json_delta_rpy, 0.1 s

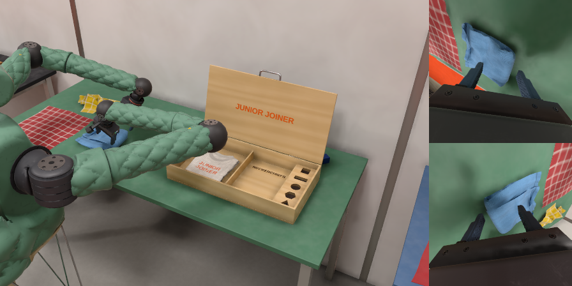R 607 102 95, 22 42 -88, -4 91 42, 73. L 739 106 97, -26 40 -88, 4 -91 -42, 73. Base. Camera -528 -1178 1172, 70 44 -56, 53 -85 0

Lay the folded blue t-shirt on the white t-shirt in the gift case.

{"right": {"position": {"x": 0.4, "y": -0.5, "z": -1.2}, "rotation": {"roll": 0.2, "pitch": -0.1, "yaw": 0.0}}, "left": {"position": {"x": -0.2, "y": -0.1, "z": -1.2}, "rotation": {"roll": 0.2, "pitch": -0.1, "yaw": 0.0}}}
